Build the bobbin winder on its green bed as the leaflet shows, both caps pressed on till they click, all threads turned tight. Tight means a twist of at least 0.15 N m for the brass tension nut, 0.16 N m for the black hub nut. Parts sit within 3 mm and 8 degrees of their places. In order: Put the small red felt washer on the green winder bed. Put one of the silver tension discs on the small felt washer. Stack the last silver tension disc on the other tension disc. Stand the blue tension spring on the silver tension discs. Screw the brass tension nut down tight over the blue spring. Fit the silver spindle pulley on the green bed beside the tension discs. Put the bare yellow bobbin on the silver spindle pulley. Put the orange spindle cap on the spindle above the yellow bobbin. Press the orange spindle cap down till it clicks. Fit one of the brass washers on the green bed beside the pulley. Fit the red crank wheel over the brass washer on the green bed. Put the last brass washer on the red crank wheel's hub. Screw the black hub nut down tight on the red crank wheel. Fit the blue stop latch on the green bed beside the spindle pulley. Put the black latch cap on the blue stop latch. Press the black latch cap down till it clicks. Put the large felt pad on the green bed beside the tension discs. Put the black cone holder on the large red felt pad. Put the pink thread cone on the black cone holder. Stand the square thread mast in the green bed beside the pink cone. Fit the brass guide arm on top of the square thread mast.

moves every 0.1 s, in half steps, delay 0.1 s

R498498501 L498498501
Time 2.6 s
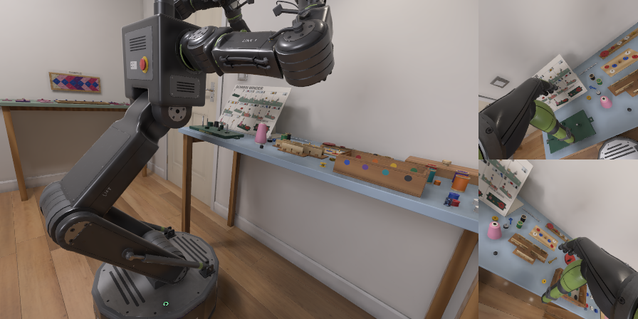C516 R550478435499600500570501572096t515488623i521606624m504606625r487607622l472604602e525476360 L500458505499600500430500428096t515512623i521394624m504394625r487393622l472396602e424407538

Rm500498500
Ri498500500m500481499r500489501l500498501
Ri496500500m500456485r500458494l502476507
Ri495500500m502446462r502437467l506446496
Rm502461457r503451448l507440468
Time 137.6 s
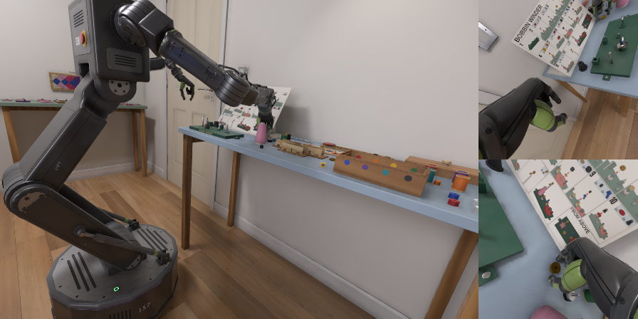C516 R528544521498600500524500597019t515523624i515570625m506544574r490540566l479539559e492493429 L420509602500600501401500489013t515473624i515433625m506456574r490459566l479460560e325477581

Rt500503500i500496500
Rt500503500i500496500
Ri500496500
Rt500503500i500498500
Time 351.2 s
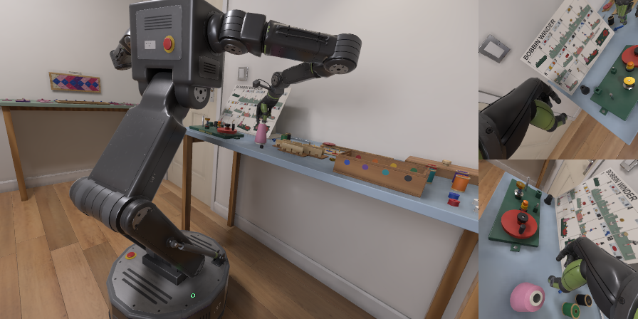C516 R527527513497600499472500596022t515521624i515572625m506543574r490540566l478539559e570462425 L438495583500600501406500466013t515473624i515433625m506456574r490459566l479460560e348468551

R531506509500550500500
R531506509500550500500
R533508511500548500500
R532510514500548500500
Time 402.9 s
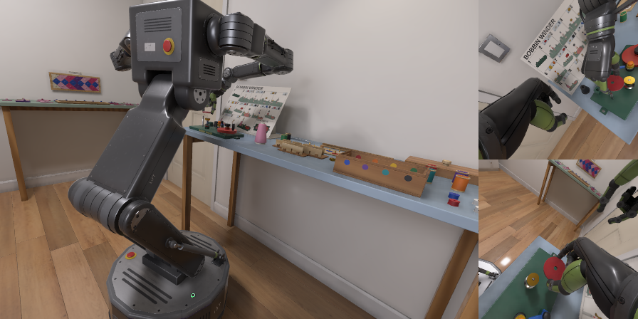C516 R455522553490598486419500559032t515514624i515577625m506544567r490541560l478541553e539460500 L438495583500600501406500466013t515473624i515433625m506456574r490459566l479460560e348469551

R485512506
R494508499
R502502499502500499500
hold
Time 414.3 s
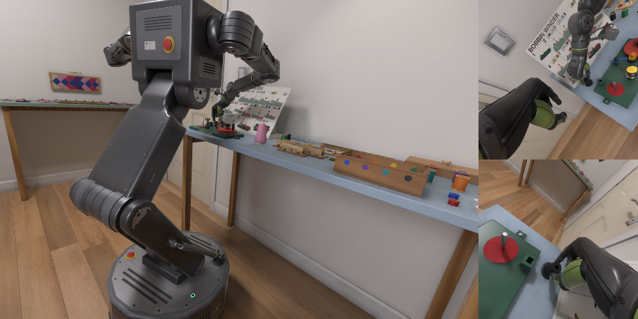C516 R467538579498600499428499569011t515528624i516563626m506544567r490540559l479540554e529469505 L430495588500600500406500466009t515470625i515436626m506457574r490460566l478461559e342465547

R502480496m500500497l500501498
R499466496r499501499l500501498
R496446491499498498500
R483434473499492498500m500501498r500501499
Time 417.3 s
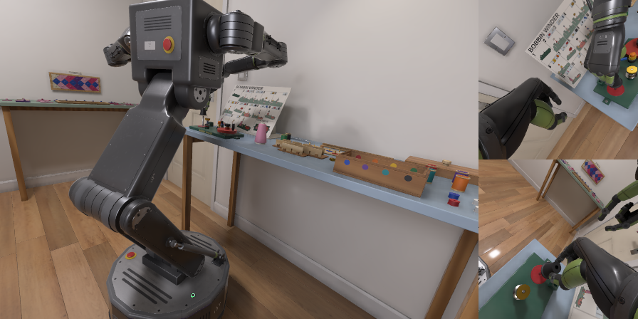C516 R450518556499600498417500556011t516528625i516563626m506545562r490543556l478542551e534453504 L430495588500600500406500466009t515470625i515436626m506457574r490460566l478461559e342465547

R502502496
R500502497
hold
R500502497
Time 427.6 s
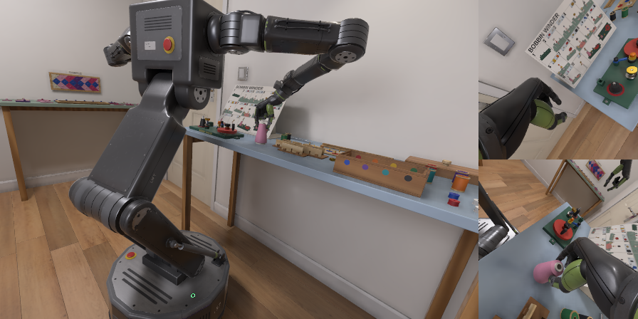C516 R526527496499600499417499556019t515522624i515568625m507543571r490540563l479539557e569455417 L430495588500600500406500466009t515470625i515436626m506457574r490460566l478461559e342465547

Rt501507499i501494499m500500497r500500497l500500498
R499494498m500500497l500501498
R499490498r500501498
R500484497m500501498l500501499
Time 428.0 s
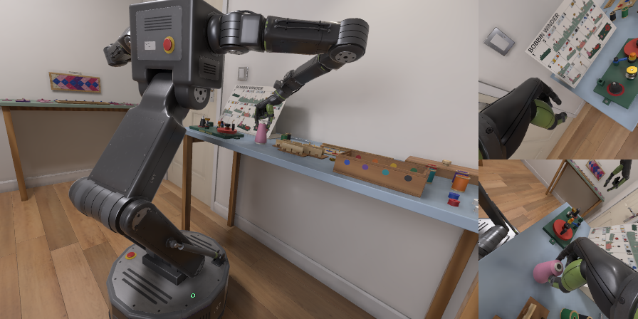C516 R526526496499600499417499556020t515522624i515569626m507543566r490540559l479540553e569455417 L430495588500600500406500466009t515470625i515436626m506457574r490460566l478461559e342465547

R499478496
R494462502
R485438511i501492498r499501500
R463430527t501509498i502491498r499501499l500501499e509476536 Le500498500
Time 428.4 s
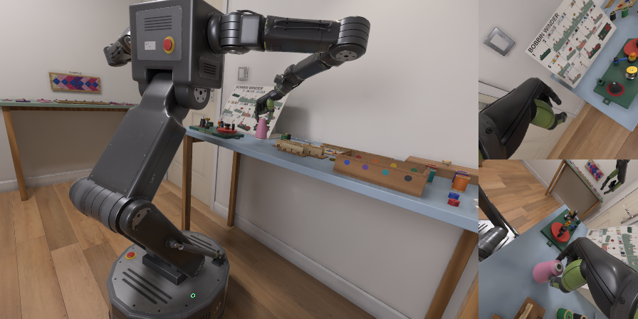C516 R525520496499600499417499556020t515522624i515569626m507544565r490541558l479540553e569454416 L430495588500600500406500466009t515470625i515436626m506457574r490460566l478461559e342465547

R434436553t501511498i502489498m500500499
R413452571t501513497i502488497r500501498
R402470579t501514497i501487497m500501498
R397480582t501515497i501485496l500500499e492472646
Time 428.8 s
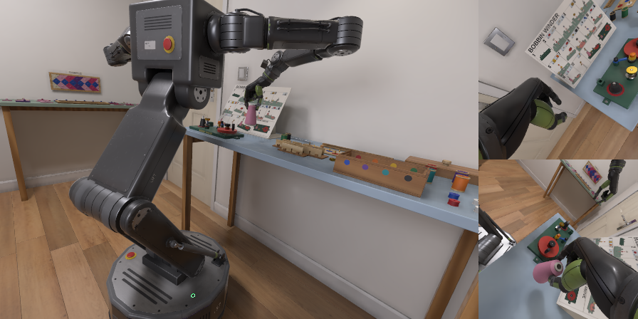C516 R510508508499600499417500556019t515522624i515568626m507544564r490542557l478541552e571449431 L430495588500600500406500466009t515470625i515436626m506457574r490460566l478461559e342465547

R395484584e478468647
R397488582e461474644
R398488581e447482638
R398488581501500502500e435486629
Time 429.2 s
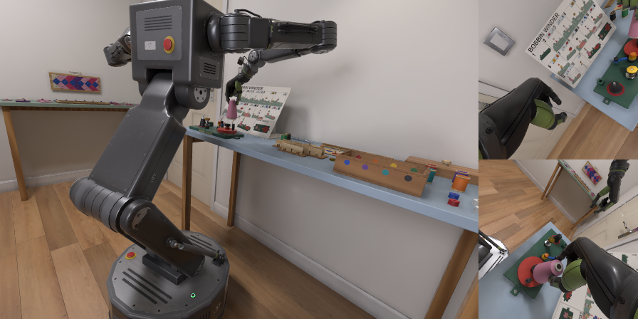C516 R487505526500600498417501556020t515522624i515568625m507545563r490543556l478541551e567443463 L430495588500600500406500466009t515470625i515436626m506457574r490460566l478461559e342465547

R399490583e427488617
R403490580e422494604
R411490575e420496588
R423496564
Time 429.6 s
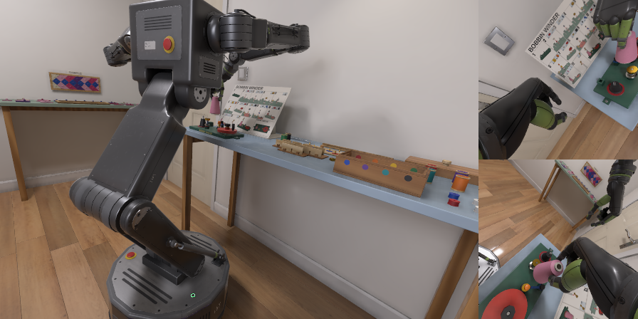C516 R465503544499600497417501555020t515522624i515568625m507545563r490543556l478541551e551440489 L429495589500600500406500466009t515470625i515436626m506457574r490460566l478461559e342465547

R436498554
R452504540
R472512526
R487514512
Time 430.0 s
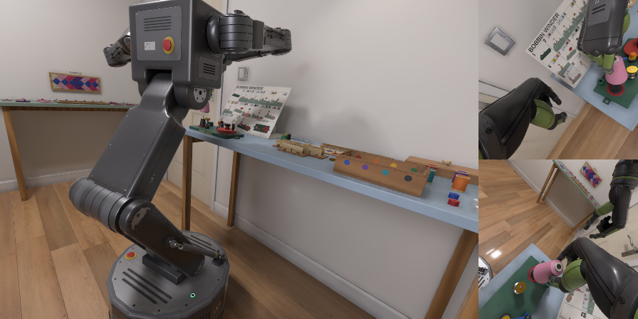C516 R451504554499600497417501556020t515522624i515568625m507545563r490543556l478541551e536441501 L429495588500600500406500466009t515470625i515436626m506457574r490460566l478461559e342465547

R497508502
R502502499
hold
hold
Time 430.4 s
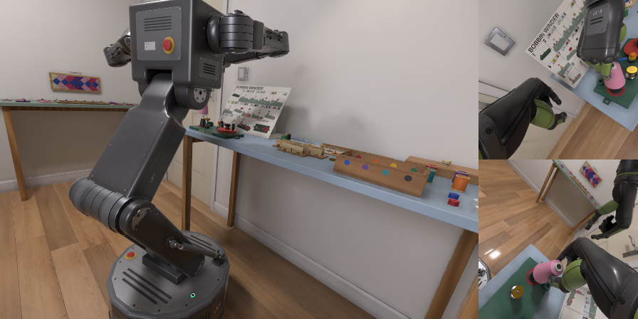C516 R450506556499600498417500556020t515522624i515568625m507545563r490543556l478541551e534443503 L430495588500600500406500466009t515470625i515436626m506457574r490460566l478461559e342465547

hold
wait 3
R502496496
hold
hold
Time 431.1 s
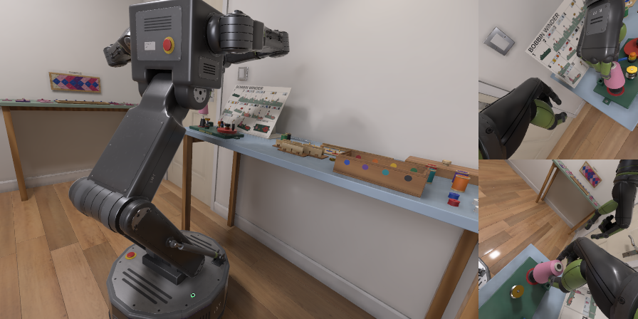C516 R451506556499600498417500556020t515522624i515568625m507545563r490543556l478541551e535443503 L430495588500600500406500466009t515470625i515436626m506457574r490460566l478461559e342465547

hold
R500500497502500499500
R499502496
R499502496502500499500
R500502497
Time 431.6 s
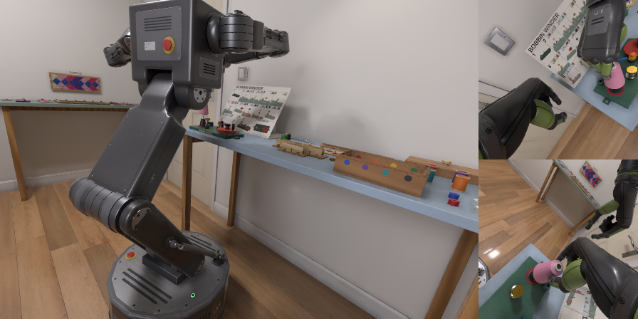C516 R450507555499600499417500556020t515522624i515568625m507545563r490543556l478541551e534443503 L430495588500600500406500466009t515470625i515436626m506457574r490460566l478461559e342465547

R500502497
R502502496
R502502496
R500502497
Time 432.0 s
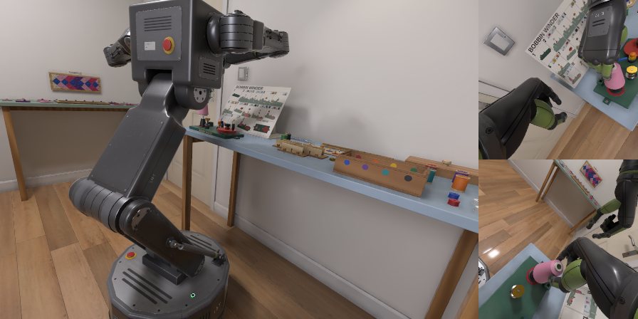C516 R451508555500600499417500556020t515522624i515568625m507545563r490543556l478541551e534443503 L430495588500600500406500466009t515470625i515436626m506457574r490460566l478461559e342465547

R500504497
R500506497
R500508497
R500508497
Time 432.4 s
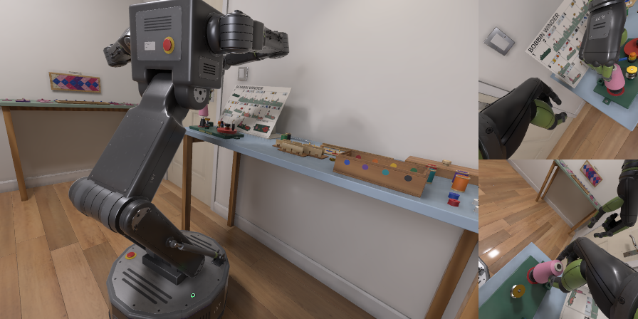C516 R451509555500600499417500556020t515522624i515568625m507545563r490543556l478541551e534444503 L430495588500600500406500466009t515470625i515436626m506457574r490460566l478461559e342465547

R500508497
R500508497
R500508497
R500508497
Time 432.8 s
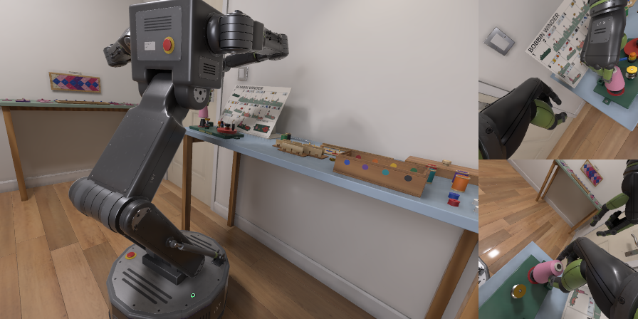C516 R451512556500600499417500556020t515522624i515568625m507545563r490543556l478541551e534446503 L430495588500600500406500466009t515470625i515436626m506457574r490460566l478461559e342465547

R500508497e497500502
R502508496
R500508497
R499508496t500515496i503486496
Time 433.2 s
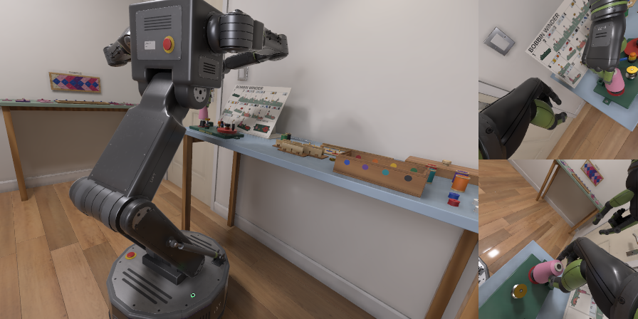C516 R451514556500600499417500556020t515522624i515568625m507545563r490543556l478541551e534446504 L430495588500600500406500466009t515470625i515436626m506457574r490460566l478461559e342465547

R499506496
R500508497
R500508497
R502508496
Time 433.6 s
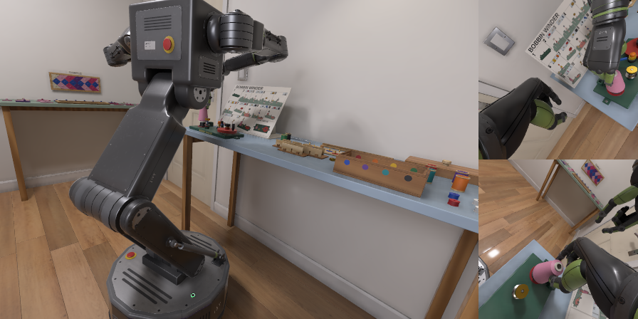C516 R450516555500600499417500556019t514522624i516568625m507545563r490543556l478541551e534447504 L430495588500600500406500466009t515470625i515436626m506457574r490460566l478461559e342465547

R502508496
R500508497
R500508497
R500508497
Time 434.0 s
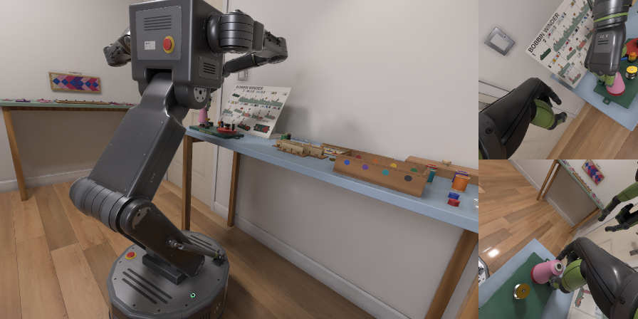C516 R450519555500600499417500556019t514522624i516568625m507545563r490543556l478541551e534449504 L430495588500600500406500466009t515470625i515436626m506457574r490460566l478461559e342465547

R502508499
R502508499t502514497
R500506497
hold
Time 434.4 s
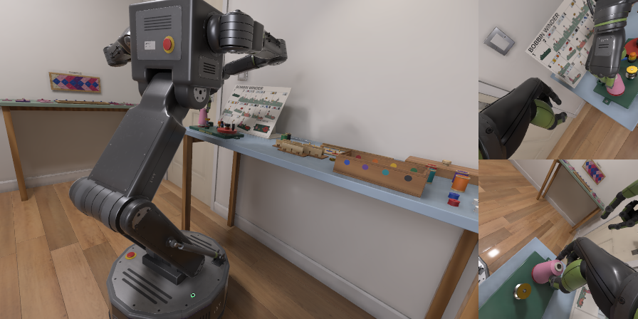C516 R451521556500600499417500556020t514522624i516568625m507545563r490543556l478541551e533450504 L430495588500600500406500466009t515470625i515436626m506457574r490460566l478461559e342465547

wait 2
Lt500505501i500494501
Lt500516502i500484502
Rt503515497 Lt500530501i499471501
Lt500533498i499468497
